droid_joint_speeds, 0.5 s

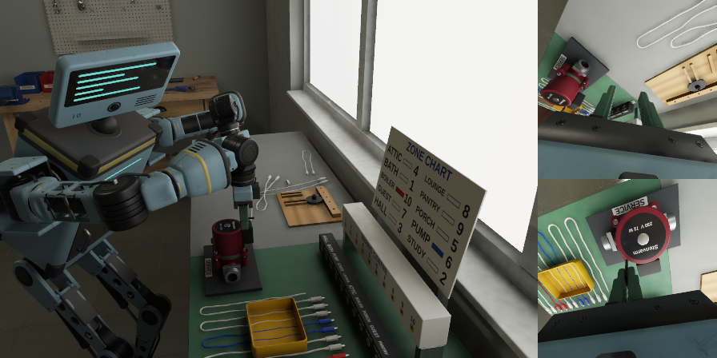R joints 130 13 -86 75 -83 98 -142, 566 -39 164, -1 0 -100, -42 91 0, 4. L joints 120 57 -65 128 90 -95 46, 453 216 201, 31 -15 -94, 42 91 0, 40. Torso joints 347. Base. Camera 992 -971 737, -32 86 -40, 94 34 -4

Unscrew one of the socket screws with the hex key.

[0.06, 0.00, -0.01, -0.03, 0.05, 0.01, 0.00, 1.00, 0.00, 0.00, 0.00, 0.00, 0.00, 0.00, 0.00, 0.63, 0.001, 0.000, 0.000, 0.000]
